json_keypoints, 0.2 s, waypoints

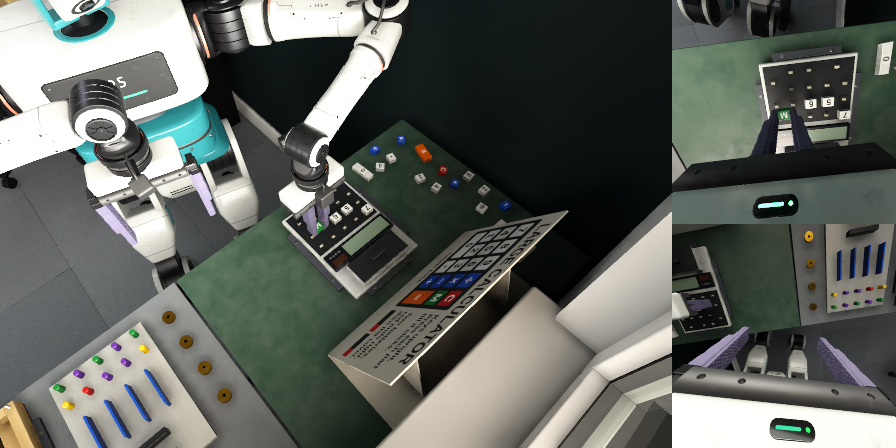R 373 7 254, 0 0 -100, 0 -100 0, 128. L 380 269 68, 0 1 -100, -33 94 0, 21. Base. Camera 874 121 905, -49 19 -85, 41 91 -3
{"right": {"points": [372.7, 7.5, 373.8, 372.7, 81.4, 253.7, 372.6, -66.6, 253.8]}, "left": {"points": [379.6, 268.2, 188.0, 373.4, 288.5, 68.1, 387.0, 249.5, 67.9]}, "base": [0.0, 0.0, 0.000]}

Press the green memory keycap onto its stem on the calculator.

{"right": {"points": [372.6, 7.7, 374.3, 372.6, 81.7, 254.3, 372.6, -66.3, 254.3]}, "left": {"points": [378.2, 254.2, 182.2, 375.3, 263.6, 62.2, 381.3, 244.5, 62.2]}}
